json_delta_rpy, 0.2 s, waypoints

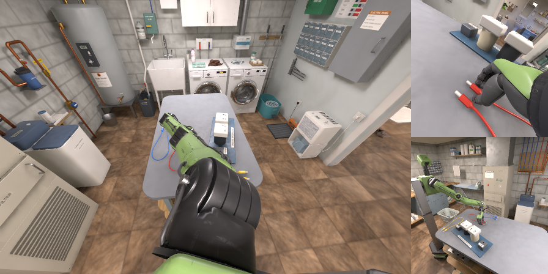R 324 -711 15, 5 -17 -98, -93 -35 2, 26, tips 15 26 124, 24 68 125, 6 67 124, -10 40 66. Base. Head -77 44. Camera 67 -78 664, 16 -70 -69, -98 -22 0

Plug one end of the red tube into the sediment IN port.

{"arm": {"position": {"x": 0.7, "y": 0.0, "z": -4.0}, "rotation": {"roll": 0.2, "pitch": 0.0, "yaw": 0.1}, "grip": 0.19, "thumb": {"thumb_x": 0.0, "thumb_y": 5.0, "thumb_z": 0.0}, "index": {"index_x": 0.0, "index_y": -4.5, "index_z": 0.0}, "middle": {"middle_x": 0.0, "middle_y": -3.0, "middle_z": 1.0}, "ring": {"ring_x": 0.0, "ring_y": 0.0, "ring_z": 0.1}}}
